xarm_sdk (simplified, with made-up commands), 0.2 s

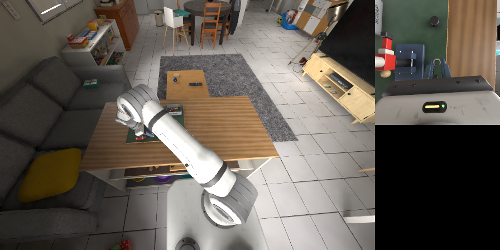R 518 339 825, 5 -49 -87, -100 -10 0, 16. Base. Camera -2 143 1580, 60 -6 -80, -9 -100 0
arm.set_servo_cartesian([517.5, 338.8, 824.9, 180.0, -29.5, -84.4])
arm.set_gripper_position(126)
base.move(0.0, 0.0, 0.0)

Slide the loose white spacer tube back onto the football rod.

arm.set_servo_cartesian([517.8, 338.9, 873.6, 180.0, -29.5, -85.4])
arm.set_gripper_position(65)
base.move(0.2, 0.0, 0.0)
